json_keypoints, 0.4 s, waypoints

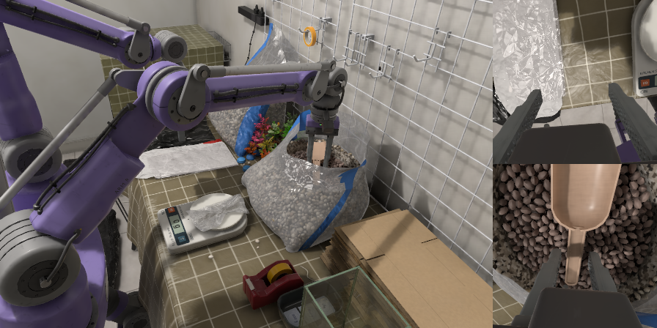R 616 -38 140, -3 -4 -100, 82 -57 0, 32. L 318 231 189, 0 1 -100, -16 -99 -1, 80. Camera 73 -692 704, 37 74 -56, 89 -45 0
{"right": {"points": [619.0, -32.7, 259.5, 594.2, -23.0, 139.6, 637.0, -53.0, 139.7]}, "left": {"points": [318.1, 230.4, 308.8, 309.6, 182.0, 188.4, 326.0, 280.5, 189.1]}}

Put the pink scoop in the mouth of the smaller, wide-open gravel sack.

{"right": {"points": [599.6, -38.1, 345.7, 561.0, -15.0, 225.8, 632.1, -69.0, 225.7]}, "left": {"points": [318.0, 230.4, 308.8, 309.5, 182.0, 188.5, 325.9, 280.6, 189.2]}}
